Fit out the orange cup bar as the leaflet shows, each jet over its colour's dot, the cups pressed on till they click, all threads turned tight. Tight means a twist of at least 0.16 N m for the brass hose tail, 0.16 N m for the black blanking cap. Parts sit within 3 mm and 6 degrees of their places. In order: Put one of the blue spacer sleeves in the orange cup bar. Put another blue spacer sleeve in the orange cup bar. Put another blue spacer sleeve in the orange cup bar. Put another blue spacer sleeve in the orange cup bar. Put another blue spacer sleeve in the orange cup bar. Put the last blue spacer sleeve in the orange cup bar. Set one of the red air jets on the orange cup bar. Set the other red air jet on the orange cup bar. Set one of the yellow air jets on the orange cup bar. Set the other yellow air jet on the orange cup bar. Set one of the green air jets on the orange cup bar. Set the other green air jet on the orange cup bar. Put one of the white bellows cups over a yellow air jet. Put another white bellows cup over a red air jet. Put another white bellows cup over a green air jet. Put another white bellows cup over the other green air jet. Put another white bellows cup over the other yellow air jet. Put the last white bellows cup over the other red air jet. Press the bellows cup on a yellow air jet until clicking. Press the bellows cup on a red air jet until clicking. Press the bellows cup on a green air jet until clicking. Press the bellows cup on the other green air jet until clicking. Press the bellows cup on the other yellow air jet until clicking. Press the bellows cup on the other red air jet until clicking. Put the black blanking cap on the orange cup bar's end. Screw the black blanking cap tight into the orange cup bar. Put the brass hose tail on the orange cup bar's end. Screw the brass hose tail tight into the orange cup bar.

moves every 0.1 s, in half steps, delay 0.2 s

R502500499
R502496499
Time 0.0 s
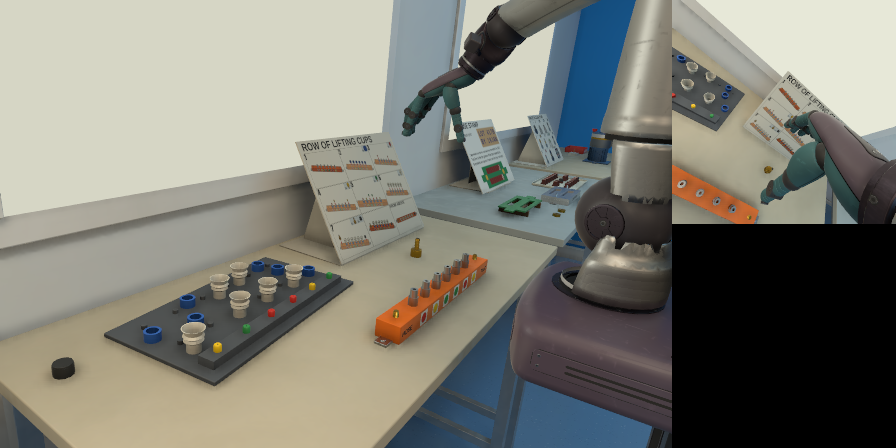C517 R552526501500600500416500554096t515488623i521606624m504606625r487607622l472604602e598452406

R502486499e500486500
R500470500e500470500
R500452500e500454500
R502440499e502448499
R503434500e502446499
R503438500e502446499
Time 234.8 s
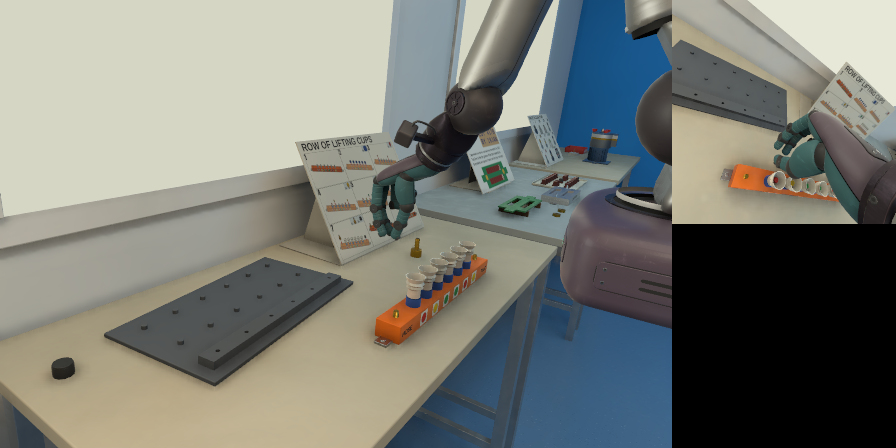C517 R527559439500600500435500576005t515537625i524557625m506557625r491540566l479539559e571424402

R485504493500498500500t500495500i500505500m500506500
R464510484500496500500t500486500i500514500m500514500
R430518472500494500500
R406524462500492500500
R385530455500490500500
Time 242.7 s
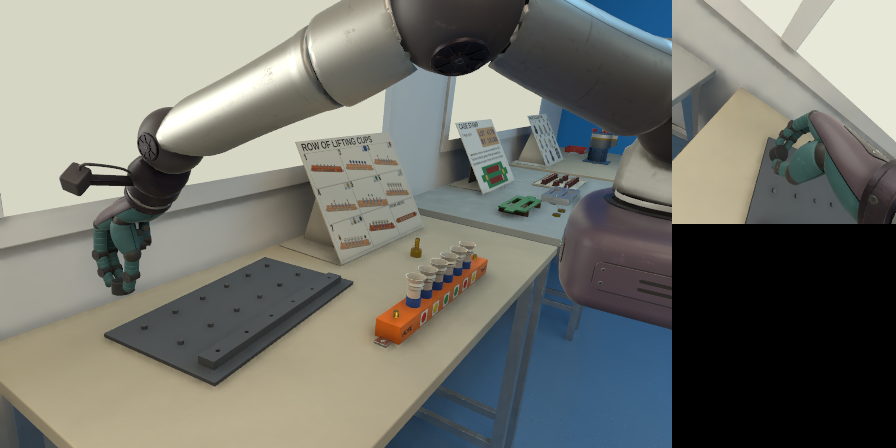C517 R433573408500600500423500564020t515530624i524564625m507565625r490543556l478542551e524486349

R619500579500534500500t502518495i499492498m500491497
R619500579502534499500
R620500576502536499500
R621500578502536499500t501517495m500490496e505484504
R620498576500536500500e501484509
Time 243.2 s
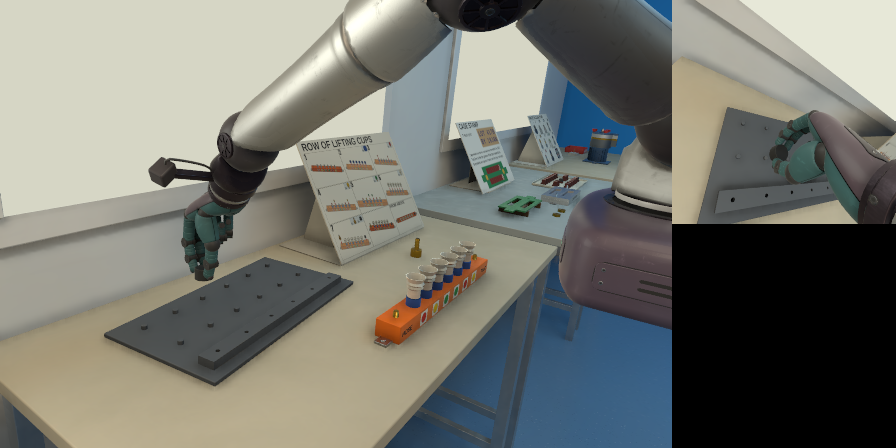C517 R458573424499600500441500581019t515530624i525564626m506565626r490543556l478542551e527478346

R619498579500534500500e499482516
R619500579500534500500
R619500579499534498500
R621502578499534498500
R620500576500534500500
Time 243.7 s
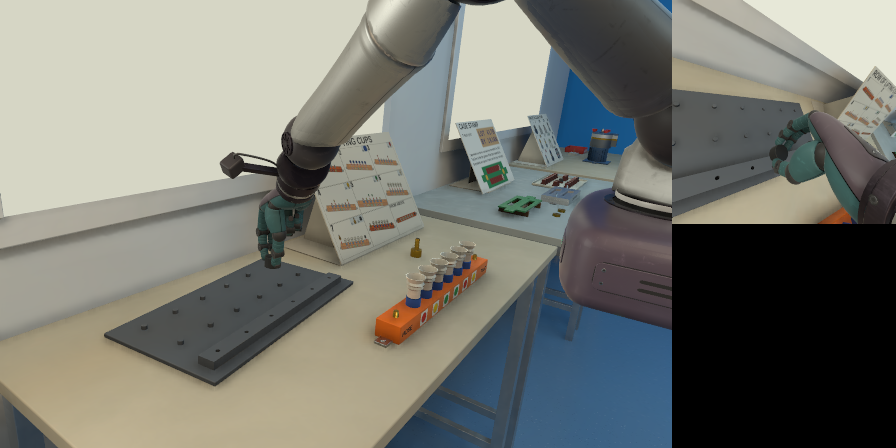C517 R482573440499600500464500593019t515530624i525564626m506565626r490543556l478542551e528473349

R620500576502534499500e487488547
R620500576502534499500e486490552
R621500578502534499500e485492561
R621500578500536500500
R619500579500536500500
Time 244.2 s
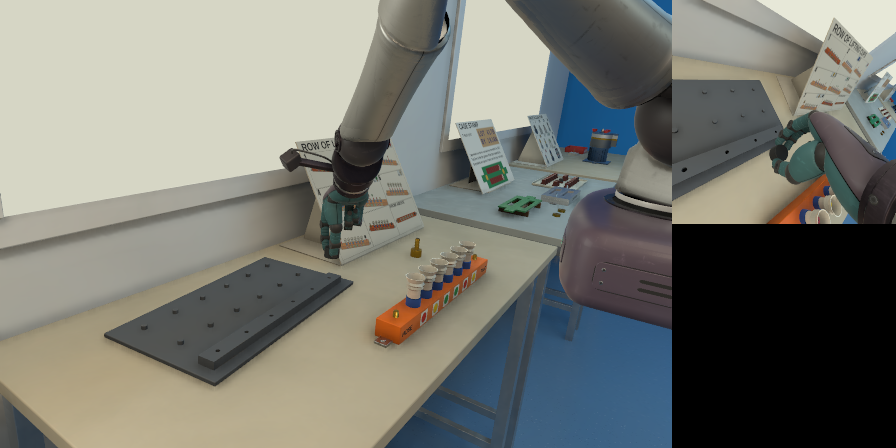C517 R507574456500600500488500599019t515530624i525564626m506565625r490543556l478542551e526468359

R618500577500536500500
R619500579500534500500
R621500578500534500500e495494595
R621500578500534500500
R620502576500534500500
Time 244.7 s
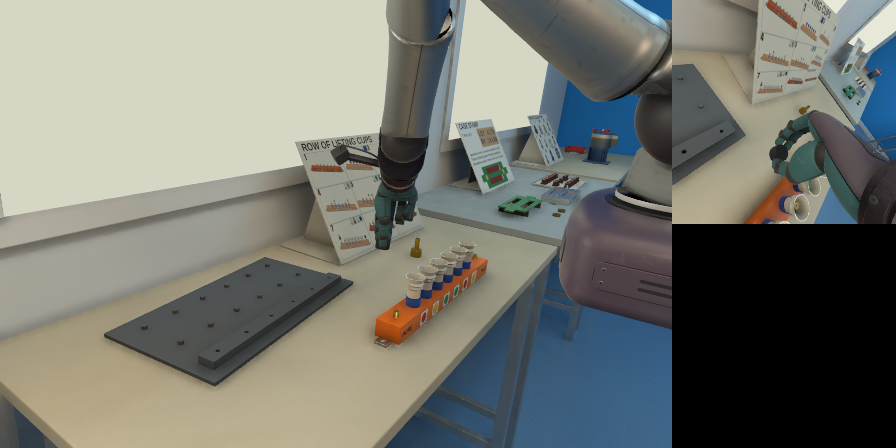C517 R531574473500600500513500599019t515530624i525564626m506565626r490543556l478542551e524465377

R620502576500534500500
R620502576500534500500
R621500578500534500500e499536590
R621500578502534499500e498546586
R620500576502534499500e501550586
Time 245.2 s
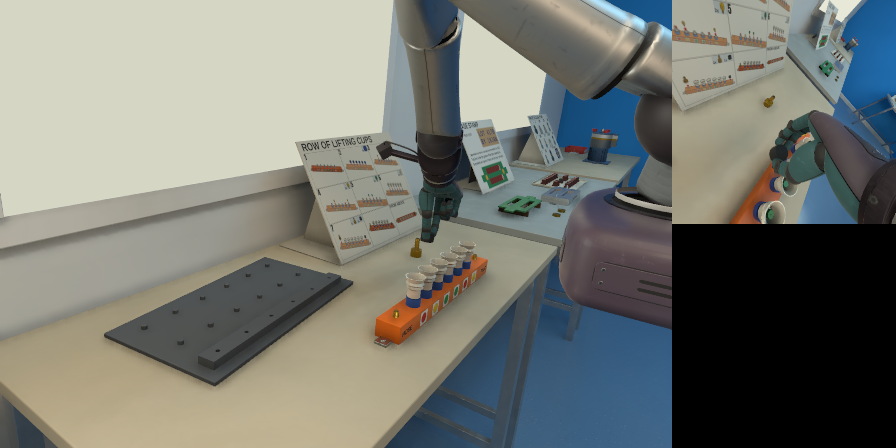C517 R555574489499600500537500593019t515530624i525564626m506565625r490543556l478542551e524465398

R617502576500534500500
R615510572500534500500
R595538559500534500500
R571562543502530499500
R539570523500522500500
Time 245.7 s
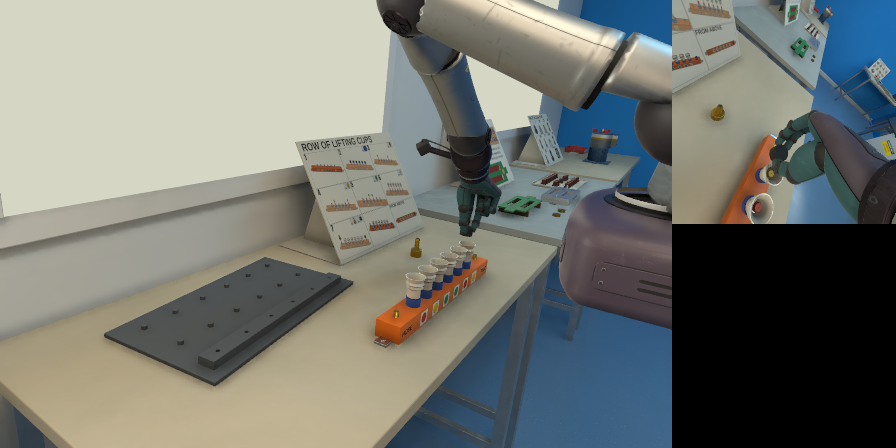C517 R579575505500600500559500581019t515530624i525564626m506565625r490543556l478542551e525474417

R519558509
R507534502500506500500
hold
hold
hold
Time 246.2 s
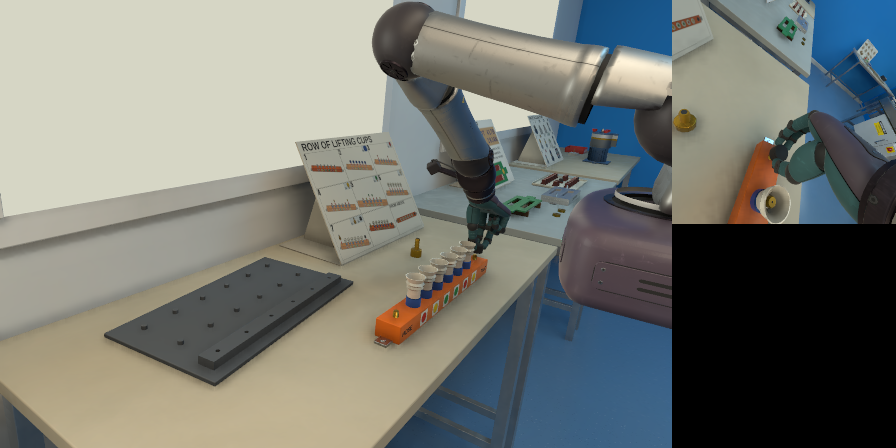C517 R586587510500600500569500573019t515530624i525564626m506565625r490543556l478542551e526487427

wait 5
R500500497
hold
hold
R500500497
R499500496e495508494
R498502497
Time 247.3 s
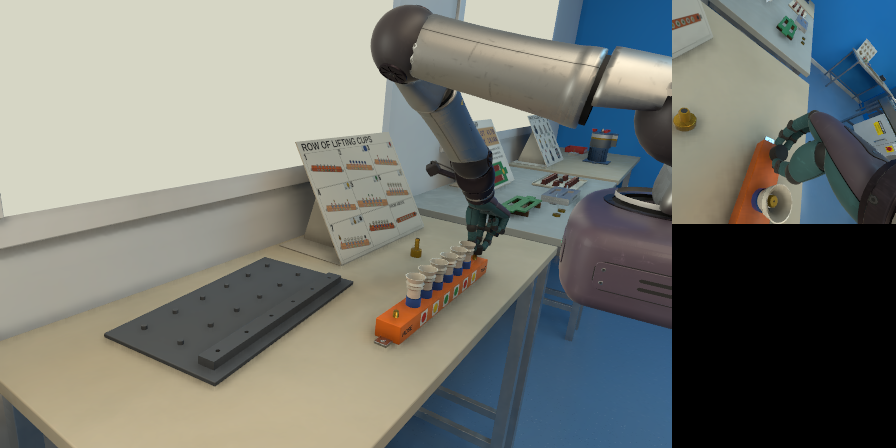C517 R586587509500600500569500573019t515530624i525564626m506565626r490543556l478542551e525488427

R499502498
R502506499
R502510499t502516495i498491497
R502512499
R502512499
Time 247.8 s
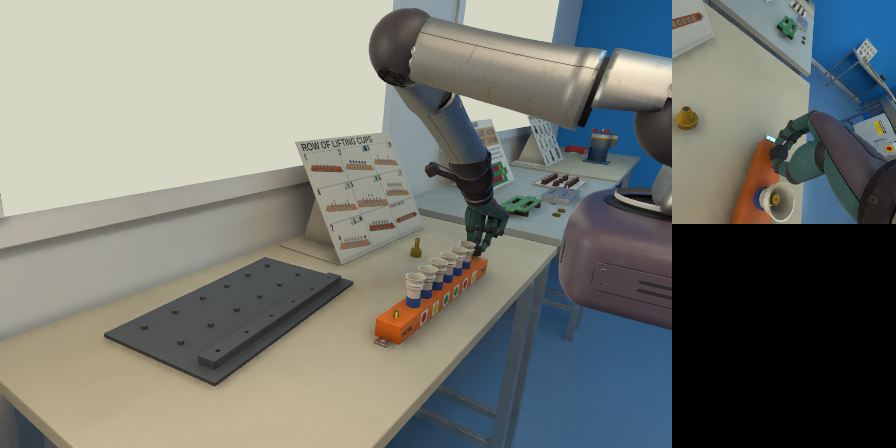C517 R586588509500600500569500573019t515530624i525564626m506565625r490543556l478542551e525490426

R502498499
hold
hold
hold
hold
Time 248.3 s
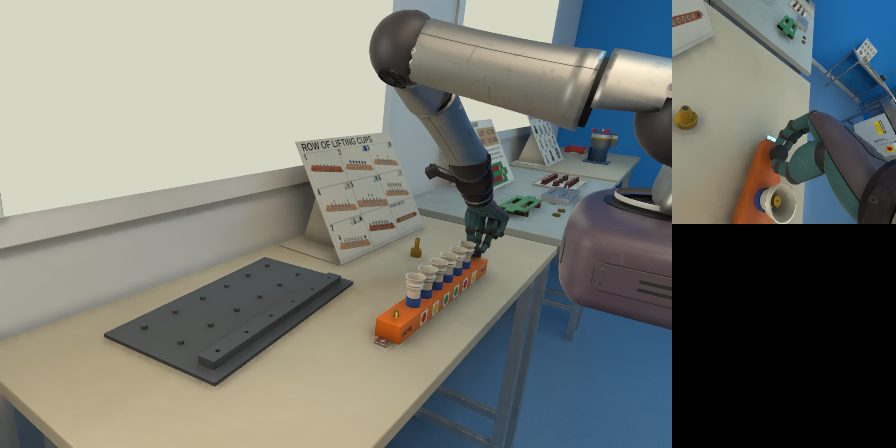C517 R586588509500600500569500573019t516530624i524563625m506565625r490543556l478542551e525490427

hold
R500500497
R500504497
R500508497
R502510499
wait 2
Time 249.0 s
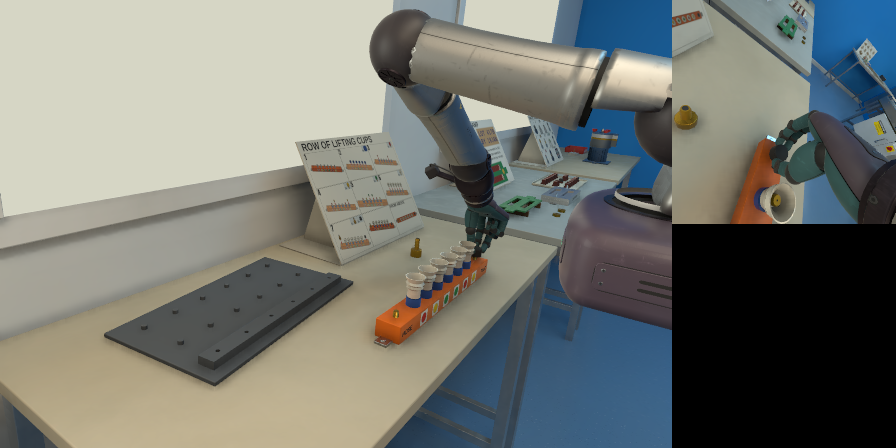C517 R586589509500600500569500573019t516530624i524563625m506565625r490543556l478542551e525490427

hold
R500500497500520500500t500520494i498490497m499490496
R500500497500544500500t501526490i497487495m499487494
R500500497500574500500t501527489i497486495m499486494
R500500497500596500500e491622484
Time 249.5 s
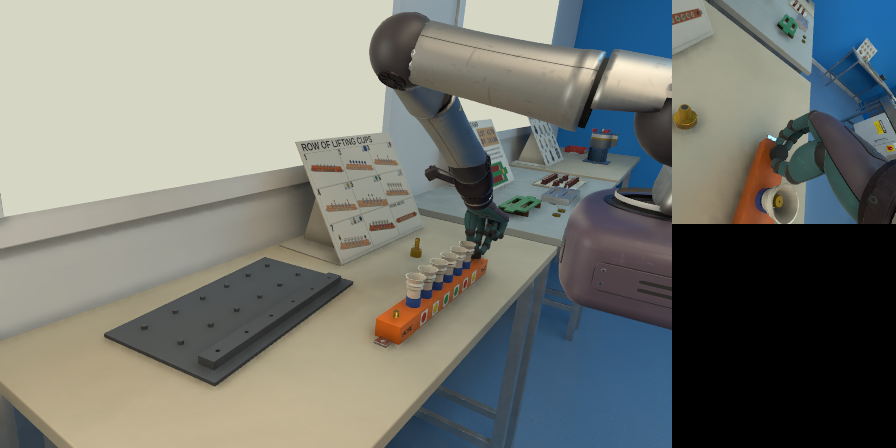C517 R586590509500600500570500571019t516530624i524563625m506564625r490543556l478542551e525492426

R500498497500612500500t502526490
R500498497500622500500
R502500499500628500500e550540582
R502500499500632500500
R503500498499632498500
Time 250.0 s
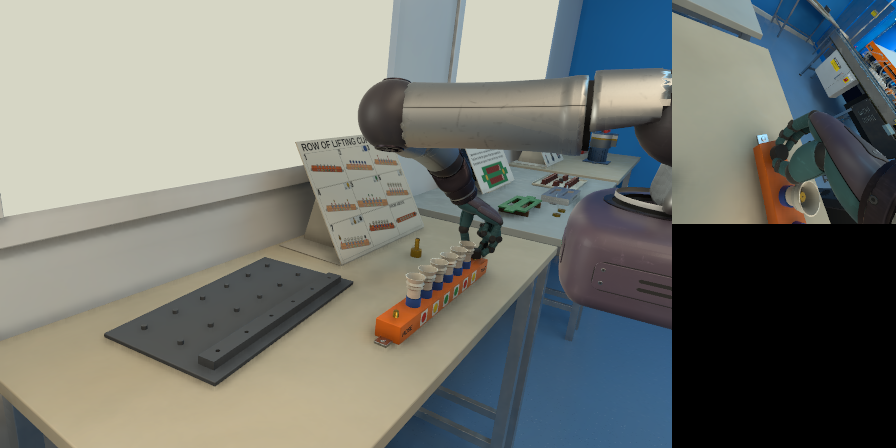C517 R585590510500600500599500513018t515531624i524564625m505564625r490543556l478542551e523513425

R503498498498632501500e590496613
R503498498498632501500
R503498498500630503500t501524492i498487496m500488496
R502498496500616503500t500511497i499494498m500495498
R502498496500594503500t501500500i500501500m500501500e570488558
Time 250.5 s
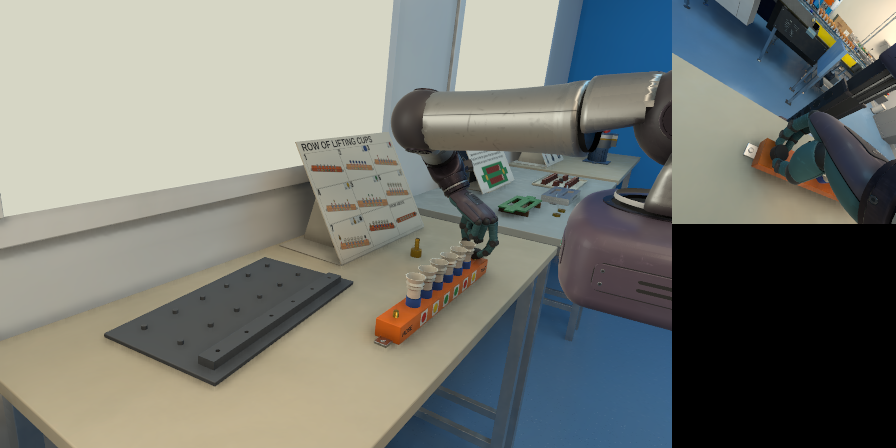C517 R586590510501600500569499427018t515531624i524563625m505564624r490543556l478542551e539515446

R500498497500548503500t501498500i500504500m500503500
R499498498501498502500t501497499i500506500m500505500
R499498498501446502500t501495499i500507500m500506500r500499502l500499501
R499500498501408502500i500504500m501504500r500498506l501497503e434514444
R498500497501384502500t500497500r500499505l501497504
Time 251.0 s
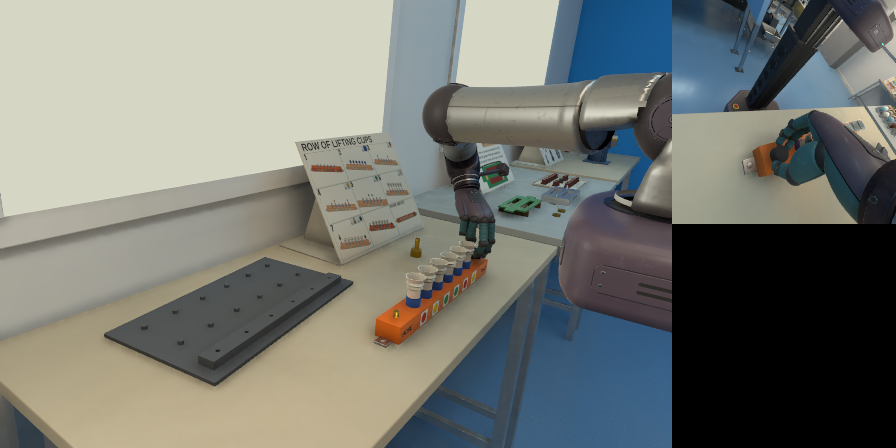C517 R586590510501600499520499402025t515527624i524566625m505567625r490543556l478542551e550513457

R498498497500372500500r500499503l501499506e406516405
R498496497500368500500r500500502l500500505
R499496496500368497500m500500501r500500502e413512388
R502496496502368499500r500500502
R502498496502368499500r500500502l501500501e435492394
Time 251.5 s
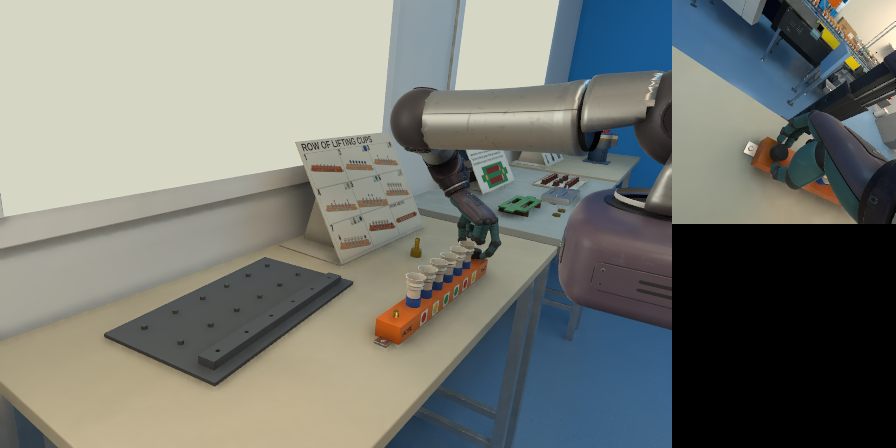C517 R585590510499600500583501444033t515523624i524570625m506571625r490541562l478539557e534515442

R502496496502372499500r500500502l501500501
R504496495503378498500r500500502
R505496496503390498500t500504501i500496501m500494500r500499502
R505498496503406498500
R506498498503440498500t500504500i500495500m500494499
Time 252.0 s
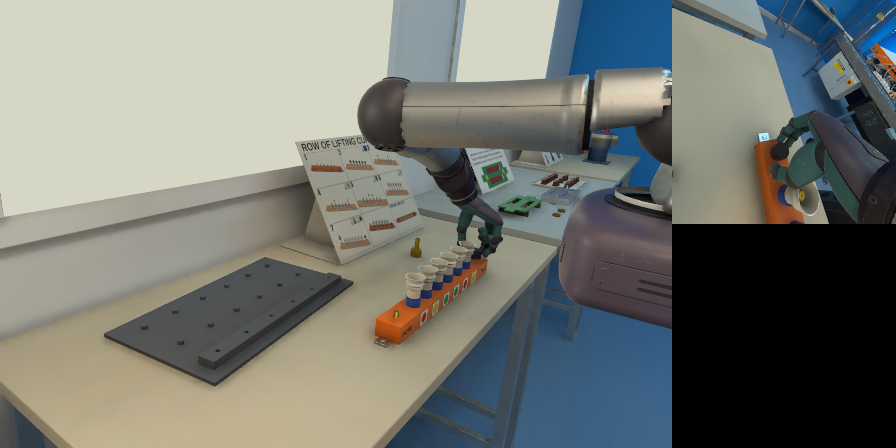C517 R585590509498600499594502533033t515523624i524570625m506571626r490541565l479539559e522510423

R503498498502490499500t500506500i499499500m500500499
R500498500500538500500
R499498498499576498500t500505500e483630470
R500498500500600497500t500501499i500497499m500499500
R502498499500616497500t502511497i499491498m500493498r500500498l500500499
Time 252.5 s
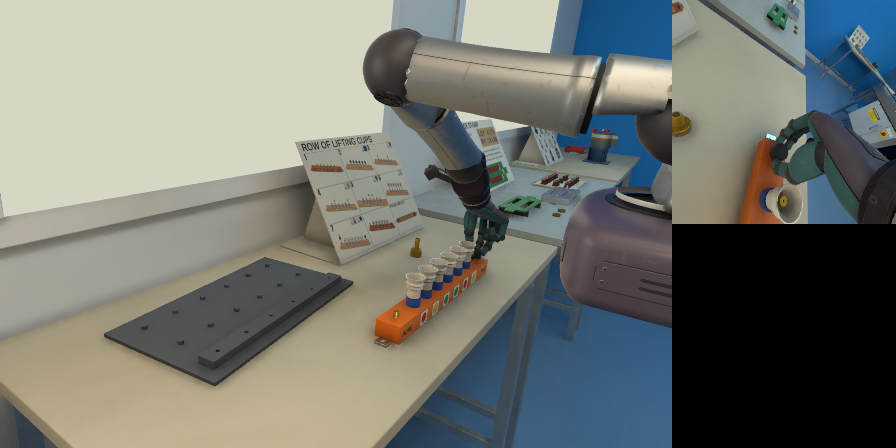C517 R585590509499600500578501562023t515529625i524567626m506567625r490540566l479539559e522498424

R503498500502626499500t503521492i499486496m500487495r500500497l500500497e541556567
R504498499500630500500t503526490i498484495m500484494l501500497
R504498499500632500500r500500497
R504498499498632501500r500500497l501501498e584496615
R504498499498632501500t503526490l500500498
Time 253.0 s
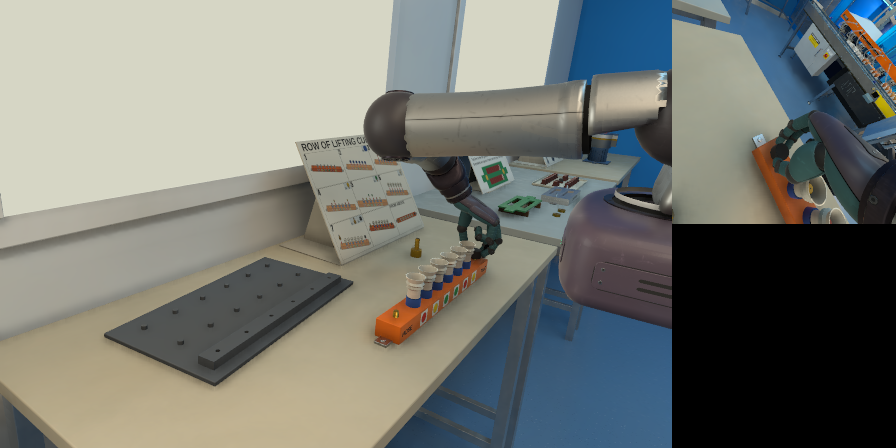C517 R585590510500600501599500487019t515532624i524565625m506566625r490540563l479539557e526517430

R503498498498632501500r500500497l500500498
R505498496498626501500t502519493i498491497m499490496r500500498l500500499e596484591
R505496496498608501500t501506498i499497499m500497499r500500501l500500501
R504496495498578501500t500499500i500502500m500501500
R502498496500528503500t501498500i500504500m500504500
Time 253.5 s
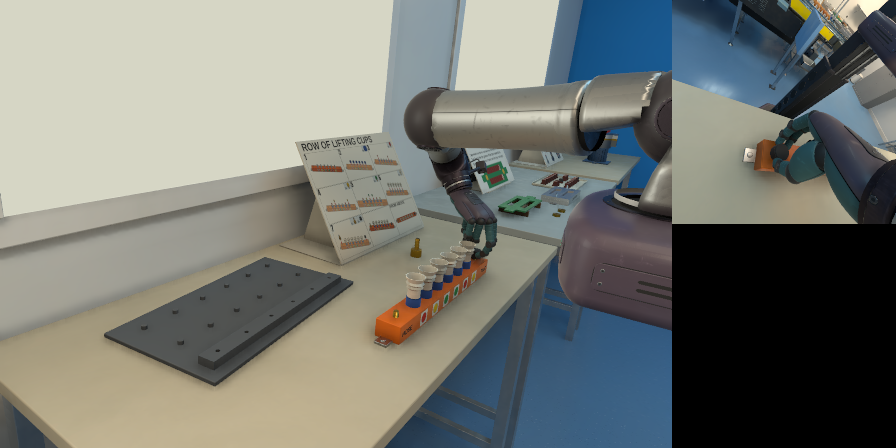C517 R585590510501600501548500412019t515531624i524564625m507565625r490540560l479540554e544514452

R500498497501478502500t501495500i500506500m500506500
R496500498501428502500t502495500r500500502l501500502e449516460
R495498496500396500500t501495500m500501500l501499502
R496498495500378500500t500498500r500500502l501499502e408524411
R499498496500370500500r500500502l500500502
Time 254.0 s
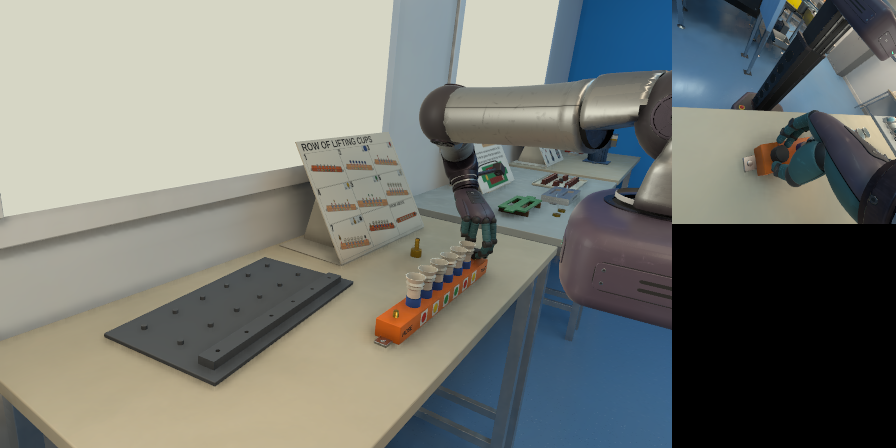C517 R586590510500600500540500409031t515524624i524570625m507571625r490540562l479539556e545515452

R499498496500368500500r500500502e409516388
R499498496502368499500
R501496494502368499500r500501501l500500501e428498391
R502496496502370499500
R504496495502374499500e455462421
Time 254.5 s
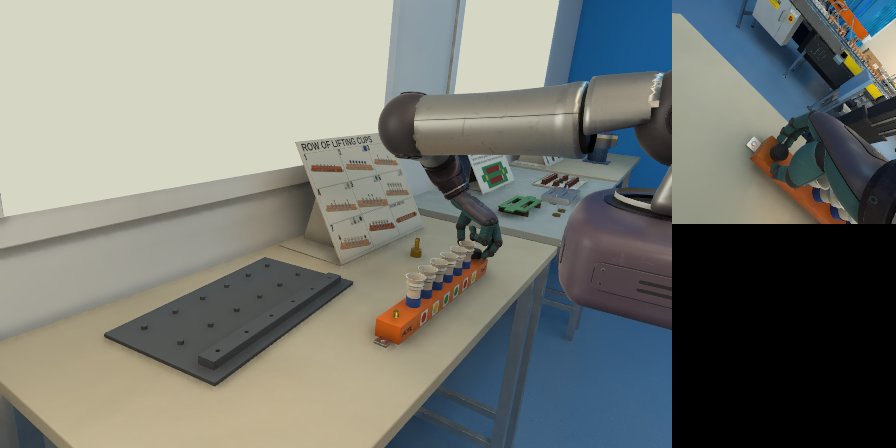C517 R585590510499600500595501468032t515523624i524570625m507570625r490540565l479539559e530517435

R505496496503380498500t500504500i500497500m500497500e473418460
R505498496503396498500t500505500i500496500m500496500
R505498496503414498500t500505500i500496500m500496500
R505498496503444498500t500504500i500498500m500501500
Rt500504500i499501500m500501500
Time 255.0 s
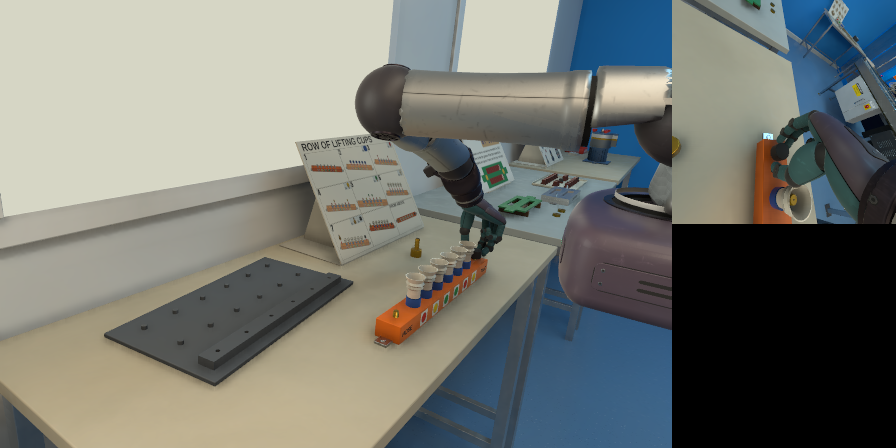C517 R585590509499600499585502553027t515526624i524568625m507568625r490540566l479539559e521505422

Rt500504500
Rt500504500
Rt500507498i500494499m499496499
R502498499500500500500t501516494i499488497m499491497r500500497l500500498
R503498500500508500500t503526489i498484495m499487495l501500497
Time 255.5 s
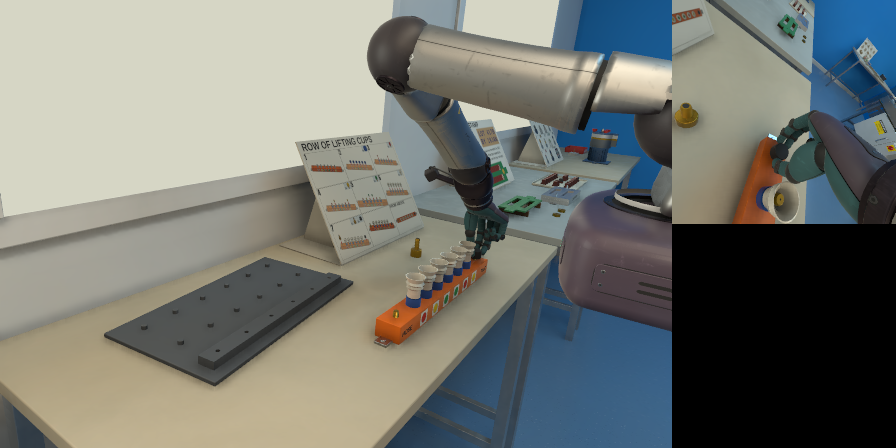C517 R585590509500600500569500572023t515531625i523569625m507568625r490540566l479539559e524492426

R502498499500526500500r500500497
R502498499500552500500i498485496m500489496r500500497l501501497e475604466
R500498500500580500500r500500497e482630469
R500498500500600500500r500500497l500500498
R501498502499616498500r500500497l500500498
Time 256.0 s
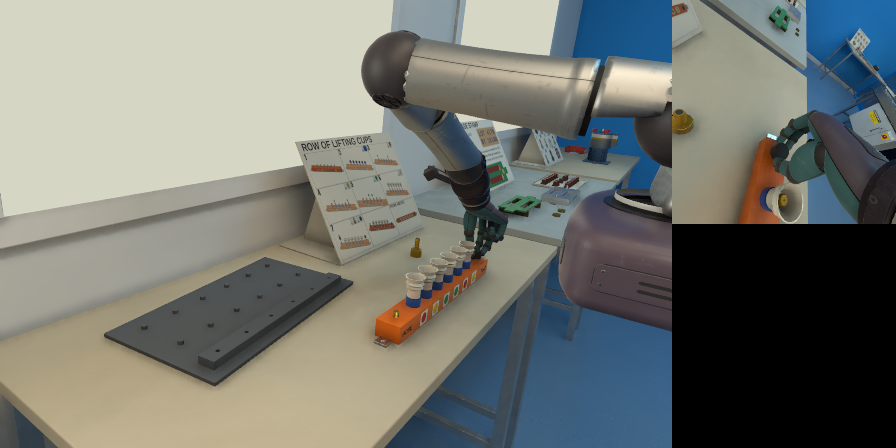C517 R585590509499600500577500563018t514533624i524567625m506565624r490540562l479539556e522500423

R503498500500624500500e540552565
R503498500500630500500i498484495r500501498l500501498
R504498499500632500500
R506498501498632501500e584496615
R506498501498632501500i497485495r499501498l500501499
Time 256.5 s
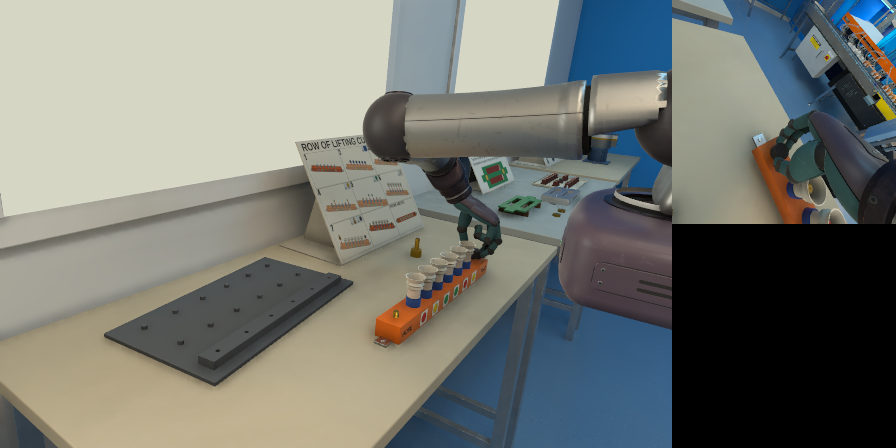C517 R585590509500600501599500489018t514533624i524567625m506565624r490541558l479540553e526517429

R507498500498632501500
R506496498500628503500t504520493i498490497m500493497r500501499e597480593
R505496496500610503500t502507498i500497499m500498499r500500501
R505496496500584503500t501500500i501502500m500501500r501499501l500499501
R502496496500534503500t501498500i500504500m500504500
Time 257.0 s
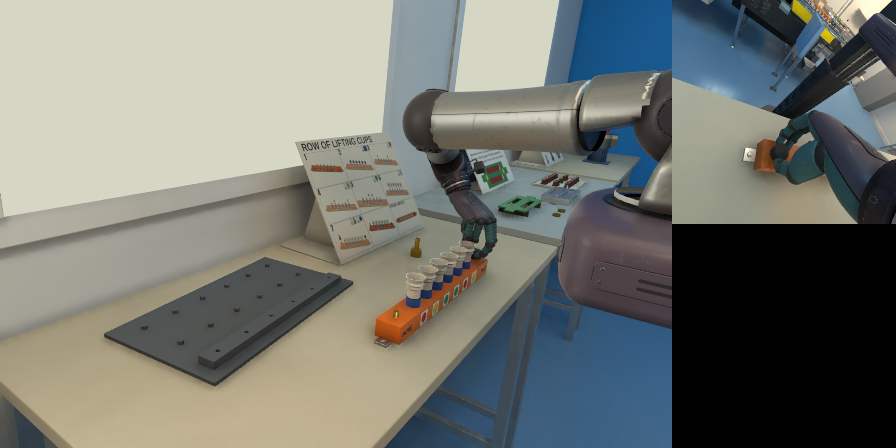C517 R585590510501600500549500413018t513532624i524565625m506564624r490542556l478542551e544515451

R502498496500488503500t501497499i500506500m500505500
R499498498501460502500t502498499i500503500
R499498498501452502500m500501500e466512473
R500498500501454502500t501500500
R500500497500456500500t501498500r500499502l501500502
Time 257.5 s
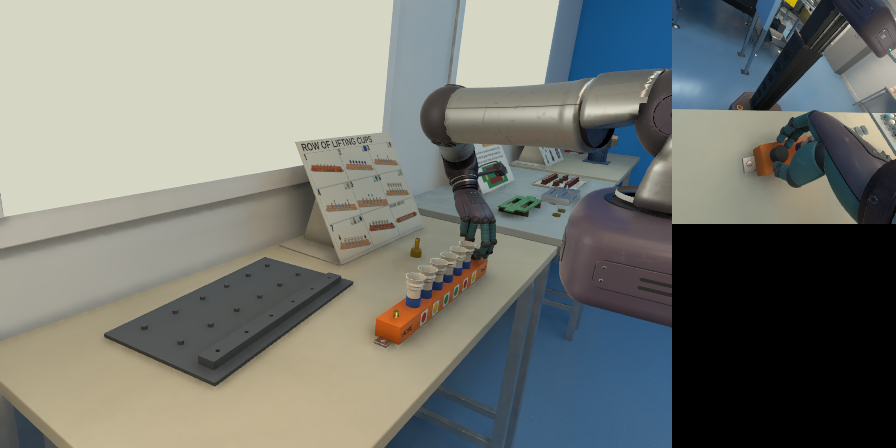C517 R586590510501600499528499404028t513526623i525570625m506569624r491541557l478541552e549514456

R499500498500456500500t501498501r499500503l501499502
R500498497500452500500t501498501i499500501m500501501r499499503l501499504
R499498498501430502500r500499503l500499504e446512443
R499498496501402502500t500499500r500499503l500499504
R499498496500382500500l500500502
